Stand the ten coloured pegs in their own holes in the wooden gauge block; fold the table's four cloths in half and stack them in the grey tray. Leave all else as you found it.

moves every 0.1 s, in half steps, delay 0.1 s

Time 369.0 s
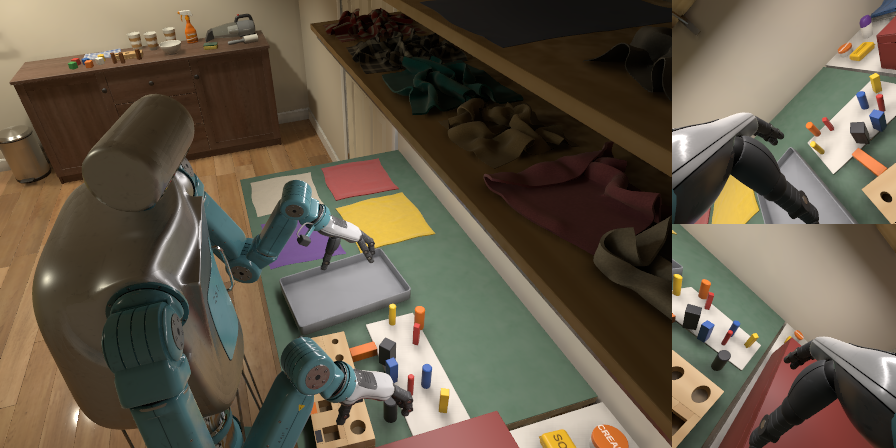C538 R505707372500600500598500522096t515488623i521606624m504606625e441705327 L494702470500600500402500478096t515512623i521394624m504394625e428709482

hold
R501502506t500506501i500494501m500494500
R506506515t500511501i500489501m500488500
R510510527t500511501i500488501m500488500
R512512539t500512500i500489500m500488500
R516516550t500512500i500489500m500488500
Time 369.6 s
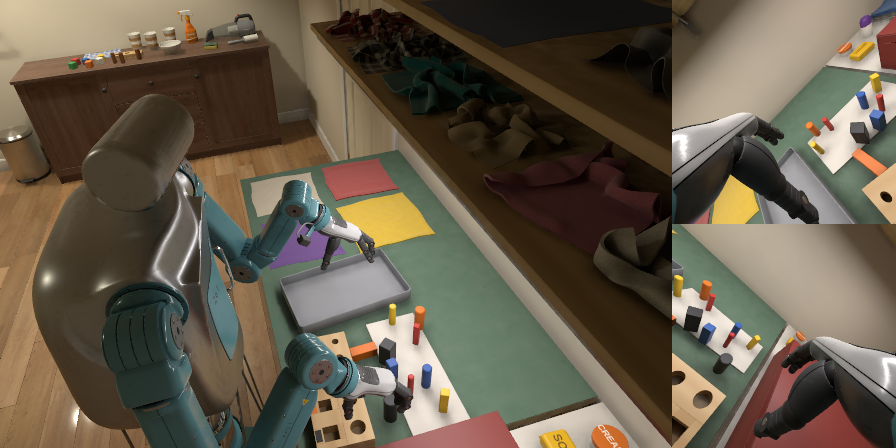C538 R506709376500600500598500522079t515500624i521593626m504594625e442705329 L494701470500600500402500478096t515512623i521394624m504394625e428709482

R520522562t500512500i500490500m500488500
R523524567t500505500i500498500m500498500
R524522569t501515499i500491499m500496499
R522528565t500502500i500497500m500497500
R520536562t500509499i500493499m500494499
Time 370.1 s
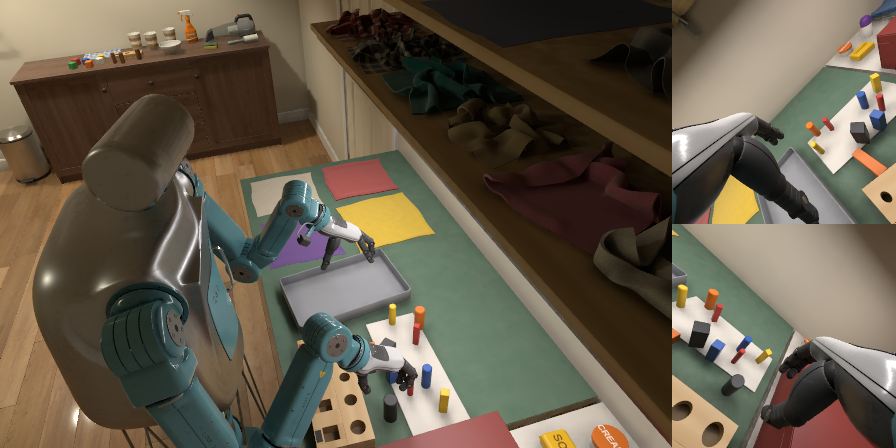C538 R511714392500600500598500522049t516517624i521579625m504582625e449708341 L494701470500600500402500478096t515512623i521394624m504394625e428709482

R515548549t499496500i500502500m500499500
R511560533i500502500
R507564517
R504560507
R502546504
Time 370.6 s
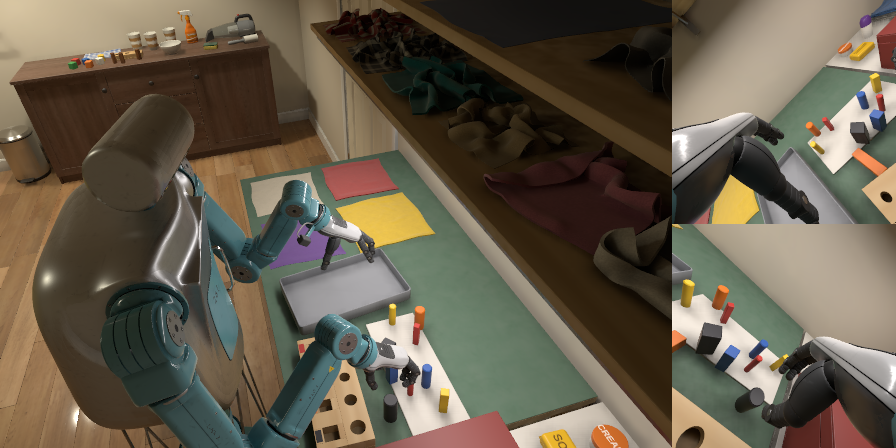C538 R515728402500600500598500522051t515514624i521580625m504580625e447710347 L494701470500600500402500478096t515512623i521394624m504394625e428709482

R499534503
R501520502
hold
R500502500
hold
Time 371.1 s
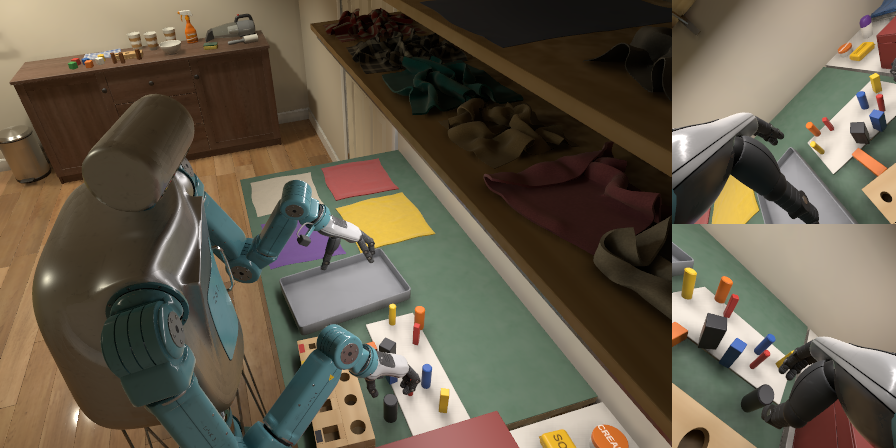C538 R515735402500600500598500522051t515514624i521580625m504580625e444711347 L494701470500600500402500478096t515512623i521394624m504394625e428709482

hold
R500508500
R500516500
R503528501
R503534501
R501538502
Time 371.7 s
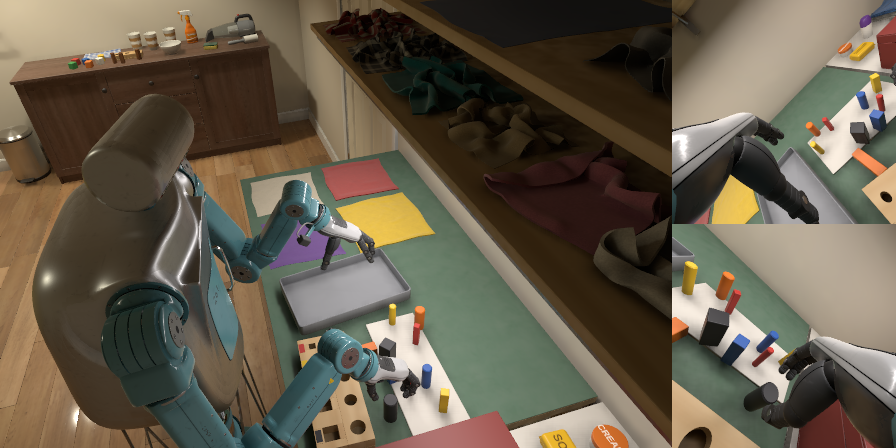C538 R515739402500600500598500522051t515514624i521580625m504580625e443711347 L494701470500600500402500478096t515512623i521394624m504394625e428709482

R500536500
R500530500
R500522500
R500512500
hold
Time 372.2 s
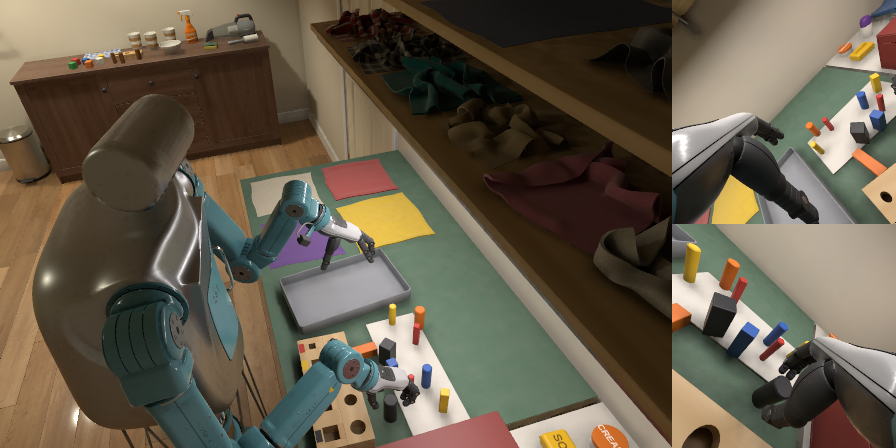C538 R515747402500600500598500522051t515514624i521580625m504580625e440712347 L494701470500600500402500478096t515512623i521394624m504394625e428709482

hold
Rt500503500i500497500m500498500
Rt500505500i500495500m500496500
Rt500505500i500495500m500496500
Rt500504500i500495500m500496500
Rt500504500i500495500m500496500
Ri500495500m500496500
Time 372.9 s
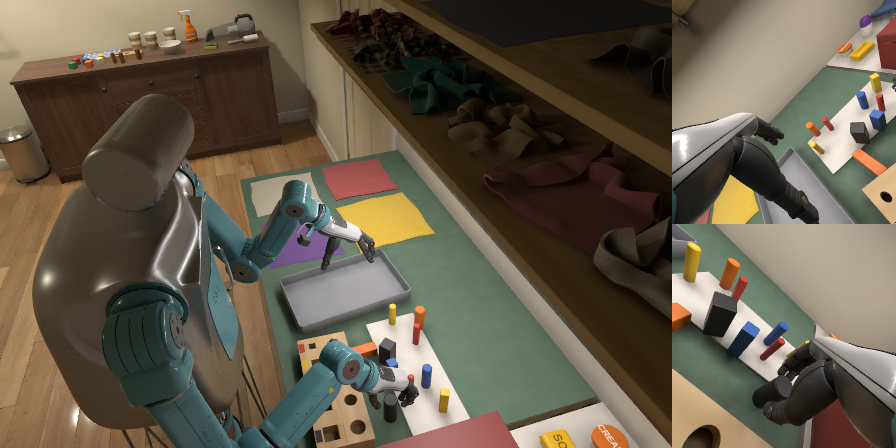C538 R515747402500600500598500522041t515519624i521574625m504576625e440712347 L494701470500600500402500478096t515512623i521394624m504394625e428709482

Rt500504500i500495500m500496500
Rt500504500i500495500m500496500
Rt500504500i500495500m500496500
Rt500504500i500495500m500496500
Rt500499500i500501500m500496501
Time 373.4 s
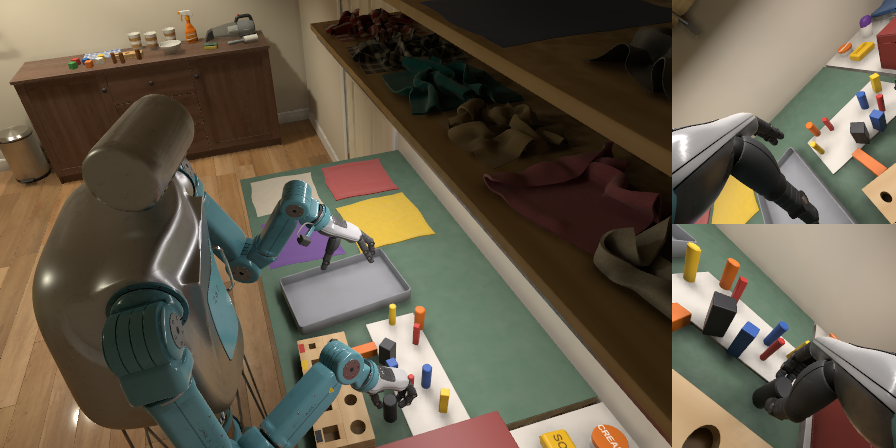C538 R515747402500600500598500522029t515524624i521567625m504569625e440712347 L494702470500600500402500478096t515512623i521394624m504394625e428709482

Rm500496501
Rt500502500i500498500m500501500
Rt501507499i500494499m500500499
Rt501510498i500493498m500499498
Rm500498499
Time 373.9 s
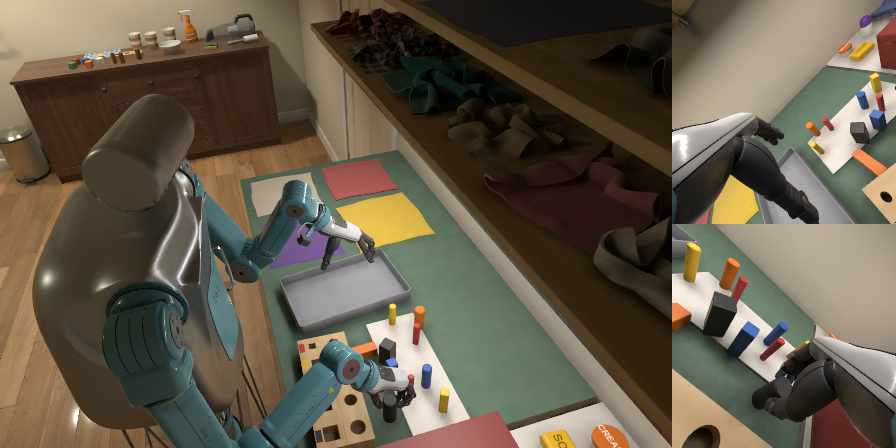C538 R515747402500600500598500522028t515524625i521566626m504567625e440712347 L494702470500600500402500478096t515512623i521394624m504394625e428709482

hold
Ri499494499m500498500
Ri499493499
Rt500508498
hold
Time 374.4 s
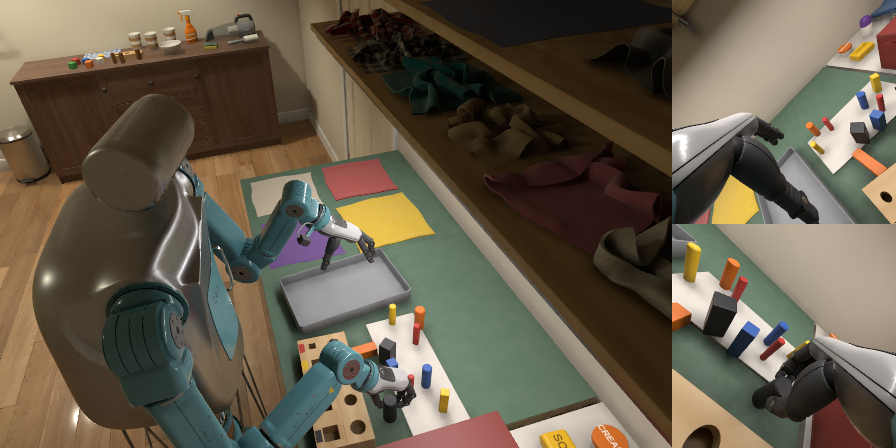C538 R515747402500600500598500522026t515525624i521566626m504567625e440712347 L494701470500600500402500478096t515512623i521394624m504394625e428709482

Rt500509498
R500496500t501509498i500493498
R500486500m500497499
R501472502t501510498
R501458502i499493498
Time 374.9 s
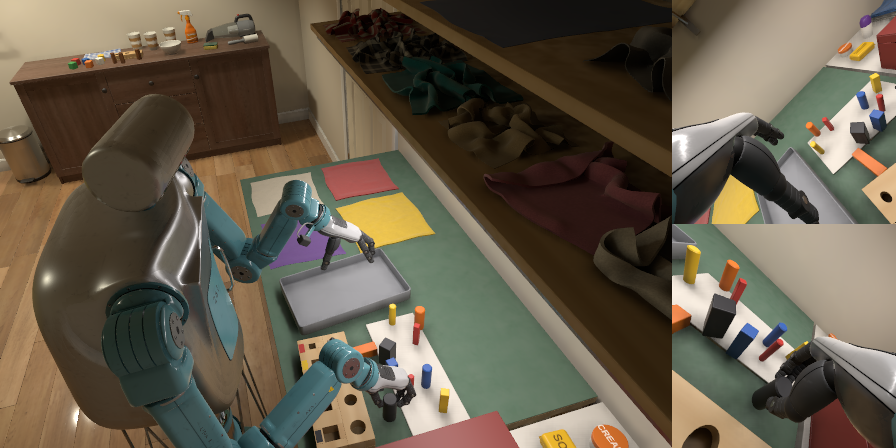C538 R515745402500600500598500522026t515525624i521566626m504566625e440712347 L494702470500600500402500478096t515512623i521394624m504394625e428709482

R499448498i499492498
R493438495t502511498
R479446486
R459466475
R442488465
